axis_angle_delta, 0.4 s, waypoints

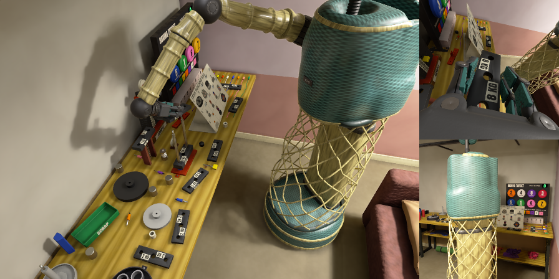R 765 -246 395, -68 -45 -58, -55 84 1, 56. Base. Camera 972 822 1194, -24 -69 -69, -92 39 -7

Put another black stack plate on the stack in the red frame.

position: 0.8 -0.1 -15.4; rotation: -0.34 0.39 0.86 18.4; gripper: 4.6
base: 0.0 0.0 0.0
